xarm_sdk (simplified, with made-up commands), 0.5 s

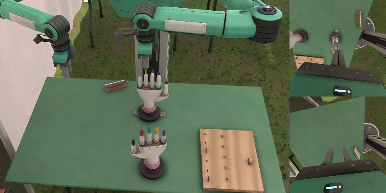R 435 -259 198, -1 1 -100, -100 -8 1, 31. L 426 51 271, -5 -1 -100, -100 -9 5, 1. Base. Camera 1388 207 1094, -69 -12 -71, -16 99 -1
right.set_servo_cartesian([435.1, -259.3, 198.2, 179.5, 0.6, -85.2])
right.set_gripper_position(240)
left.set_servo_cartesian([426.0, 50.6, 271.1, 177.3, -0.2, -85.0])
left.set_gripper_position(9)
base.move(0.0, 0.0, 0.0)

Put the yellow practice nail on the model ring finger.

right.set_servo_cartesian([435.2, -259.5, 198.0, 179.5, 0.6, -85.2])
left.set_servo_cartesian([424.8, 51.6, 266.2, 177.2, -0.1, -85.1])
left.set_gripper_position(2)
base.move(0.1, -0.2, 0.0)
